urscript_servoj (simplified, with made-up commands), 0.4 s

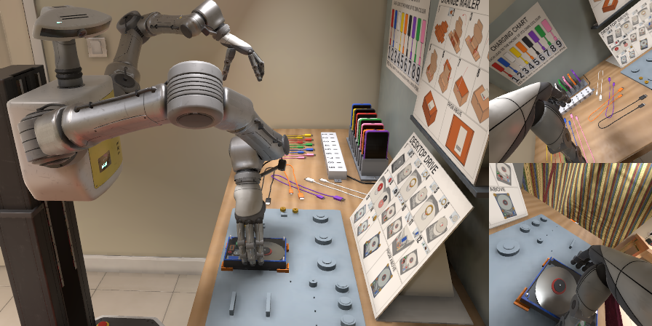R joints 105 41 -114 100 -88 86 -14, 541 -171 51, 9 2 -100, -1 -100 -2, 104, tips 8 -14 131, 25 117 132, 7 116 134, -11 117 129. L joints 61 119 -36 137 100 -65 47, 451 419 335, 0 0 -100, -100 0 0, 104, tips 9 10 133, 25 -112 135, 6 -113 135, -11 -113 131. Torso joints 643. Base. Camera 605 -1133 662, -9 92 -38, 100 9 -2
right: servoj([1.8296, 0.7220, -1.9918, 1.7509, -1.5428, 1.5090, -0.2408])
right: rq_move(0)
right: set_thumb([0.008, -0.014, 0.131])
right: set_index([0.025, 0.117, 0.132])
right: set_middle([0.007, 0.116, 0.134])
right: set_ring([-0.011, 0.117, 0.129])
left: servoj([1.0686, 2.0841, -0.6260, 2.3894, 1.7434, -1.1335, 0.8271])
left: rq_move(0)
left: set_thumb([0.009, 0.010, 0.133])
left: set_index([0.025, -0.112, 0.135])
left: set_middle([0.006, -0.113, 0.135])
left: set_ring([-0.011, -0.113, 0.131])
set_torso([0.643])
set_base([0.000, 0.000, 0.0000])

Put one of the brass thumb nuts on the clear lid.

right: servoj([1.8832, 0.7537, -1.9883, 1.7964, -1.5061, 1.5286, -0.2436])
right: set_thumb([0.008, -0.015, 0.131])
right: set_middle([0.007, 0.116, 0.133])
left: servoj([1.0683, 2.0829, -0.6256, 2.3890, 1.7426, -1.1344, 0.8275])
set_base([0.000, 0.000, 0.0003])
